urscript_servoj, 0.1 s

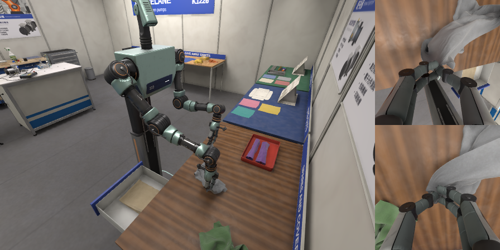R joints 34 -8 44 -6 -78 -85, 574 -159 904, 0 1 -100, 0 100 1, 0, tips 0 -6 145, 12 7 146, -12 5 147. L joints 3 -4 98 17 -99 90, 434 129 973, 0 -36 -93, -5 -93 36, 0, tips 0 6 144, 12 -6 146, -12 -5 145. Torso joints 935. Base. Camera 821 -725 1716, -47 69 -55, 83 56 -2
servoj([0.5864, -0.1338, 0.7655, -0.1022, -1.3528, -1.4756]) # right
rq_move(255) # right
set_thumb([0.000, -0.006, 0.145]) # right
set_index([0.012, 0.007, 0.146]) # right
set_middle([-0.012, 0.005, 0.147]) # right
servoj([0.0460, -0.0784, 1.7025, 0.2945, -1.7361, 1.5756]) # left
rq_move(255) # left
set_thumb([0.000, 0.006, 0.144]) # left
set_index([0.012, -0.006, 0.146]) # left
set_middle([-0.012, -0.005, 0.145]) # left
set_torso([0.935])
set_base([0.000, 0.000, 0.0000])

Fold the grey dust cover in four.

servoj([0.5877, -0.1400, 0.7846, -0.1063, -1.3660, -1.4734]) # right
set_thumb([0.000, 0.020, 0.129]) # right
set_index([0.012, -0.011, 0.137]) # right
set_middle([-0.012, -0.017, 0.135]) # right
servoj([0.0465, -0.0686, 1.7166, 0.3119, -1.7404, 1.5791]) # left
set_thumb([0.000, -0.017, 0.130]) # left
set_index([0.012, 0.012, 0.136]) # left
set_middle([-0.012, 0.010, 0.137]) # left
set_base([0.000, 0.000, 0.0001])
